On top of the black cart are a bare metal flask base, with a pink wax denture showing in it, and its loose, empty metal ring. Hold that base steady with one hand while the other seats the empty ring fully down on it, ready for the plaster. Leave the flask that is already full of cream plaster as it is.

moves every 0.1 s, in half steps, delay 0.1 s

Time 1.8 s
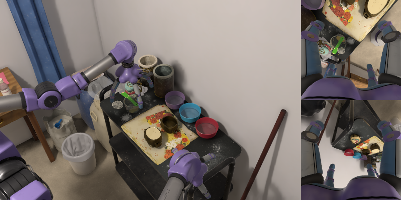C545 R524788433514587547446467577195t500390679i609500679m500609679r391500679 L460789554500600500543500410195t500610679i610500679m500390679r390500679

R493508552526500492500
R493504548523500492500
R491502542519500494500
R495500535516500496500
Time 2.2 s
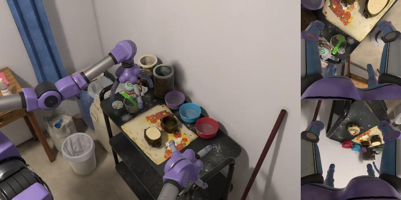C545 R523790444518577562443457570195t500390679i609500679m500609679r391500679 L460789554500600500543500410195t500610679i610500679m500390679r390500679

R496500525514500497500
R496500518510500497500
R499500510
R500500504502500499500
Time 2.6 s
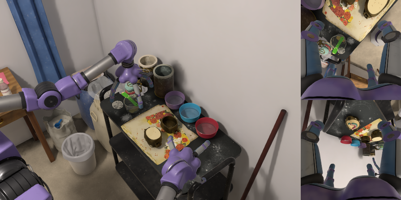C545 R522789449520571568442452566195t500390679i609500679m500609679r391500679 L460789554500600500543500410195t500610679i610500679m500390679r390500679

hold
hold
R499498503t500501500i499500500m500499500r501500500 Lt500499500i499500500m500501500r501500500
R494496510505500502500t500512500i488500500m500488500r512500500 L491506500500500496500t500488500i488500500m500512500r512500500
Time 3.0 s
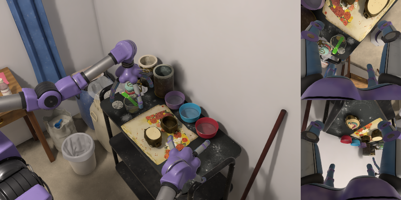C545 R522789450520570568442452566195t500391679i609500679m500609679r391500679 L460789554500600500543500410195t500610679i610500679m500390679r390500679

R488490519511500503500 L481512499501498493500i488500500m500512500r512500500
R479482532517498506500t500510500i489500500m500489500r511500500 L468524500500496488500t500489500i489500500m500511500r511500500
R474476544524498510500t500506499i490500499m500490499r510500499 L459528500500494484500t500494500i489500500m500511500r511500500
R472466552529500511500t500505500i489500500m500489500r511500500 L448536502500494479500t500495500i489500500m500511500r511500500
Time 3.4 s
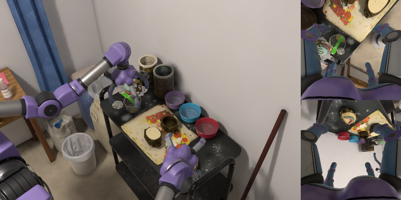C545 R518786457516563576444442559171t500404679i595500679m500595679r405500679 L455792554509600501545496411171t500596679i595500679m500405679r405500679

R468456557534500511500t500505500i489500500m500489500r511500500 L440540499501494477500t500495500i496500500m500504500r504500500
R467448560539500512500t500507500i488500500m500488500r512500500 L435546498500492475500t500494500i496500500m500504500r504500500
R470438561543502515500t500508500i489500500m500489500r511500500 L427552500498490471500t500502500i496500500m500504500r504500500
R472428560546504516500t500509500i489500500m500489500r511500500 L420558501497490467500t500494501i482500500m500518500r518500500
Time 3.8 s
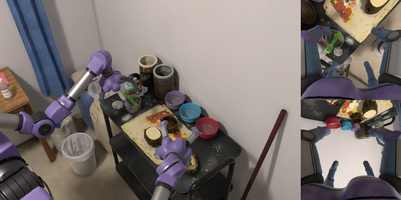C545 R511774469512541590451423541148t500412679i580500679m500580679r420500679 L442801554529596502549487413158t500590679i588500679m500412679r412500679

R474420556548504516500t500509500i489500500m500490500r510500500 L413562501496492465500t500497500i499500500m500501500r501500500
R480412550552506519500t500509500i495500500m500495500r505500500 L409564498495492464500t500491500i493500500m500507500r507500500
R488408544553508521500t500509500i496500500m500495500r505500500 L408564499495490464500t500499499i508500500m500492500r492500500
R496404534554510522500t500509500i498500500 L408564499494490462500
